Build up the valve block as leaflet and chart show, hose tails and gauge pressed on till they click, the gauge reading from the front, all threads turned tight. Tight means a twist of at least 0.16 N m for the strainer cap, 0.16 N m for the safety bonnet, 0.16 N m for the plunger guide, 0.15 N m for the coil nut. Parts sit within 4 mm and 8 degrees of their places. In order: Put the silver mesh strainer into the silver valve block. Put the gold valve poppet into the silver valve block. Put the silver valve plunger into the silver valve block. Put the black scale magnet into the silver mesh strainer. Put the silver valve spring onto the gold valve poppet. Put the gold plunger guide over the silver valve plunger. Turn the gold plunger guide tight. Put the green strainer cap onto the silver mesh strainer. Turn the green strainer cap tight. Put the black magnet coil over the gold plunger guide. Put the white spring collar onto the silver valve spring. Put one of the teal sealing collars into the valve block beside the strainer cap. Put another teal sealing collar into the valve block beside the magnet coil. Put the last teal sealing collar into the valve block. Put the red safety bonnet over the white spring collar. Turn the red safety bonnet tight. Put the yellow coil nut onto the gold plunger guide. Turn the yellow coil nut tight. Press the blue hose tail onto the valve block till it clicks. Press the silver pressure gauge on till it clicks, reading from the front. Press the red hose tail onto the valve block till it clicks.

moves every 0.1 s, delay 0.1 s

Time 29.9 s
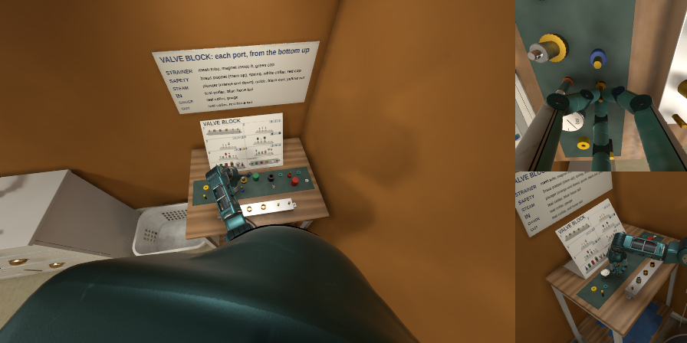C557 R469699352500600500459500409003t500489653i509505653m492505654e489640276 E520557

R502493497
R506484493500501500500
R515470482500503500500
R524461471500504500500
R532467461500504500500
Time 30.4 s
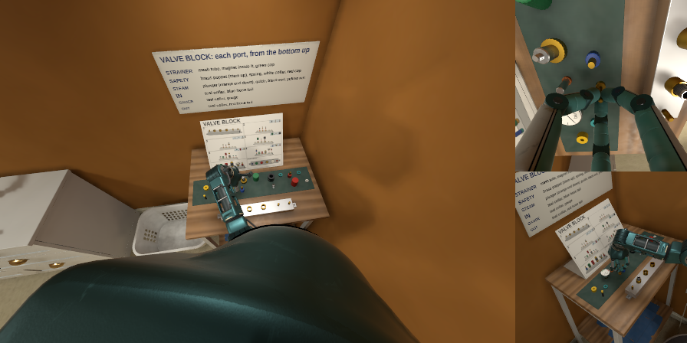C557 R472693349500600500458500409002t500490652i508505653m493504653e491641273 E520557

R537481456499505500500
R536493457499505500500
R530500464499505499500
R520506476499503499500
R511510487
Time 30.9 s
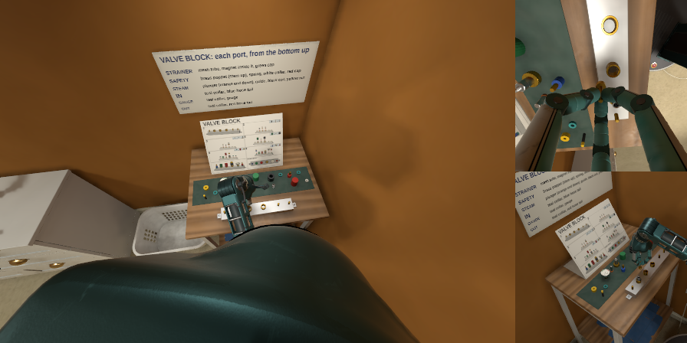C557 R488683329500600501450500413002t500490652i508505653m493504653e500647254 E520557

R504508495
hold
hold
hold
R500501500
R500503500
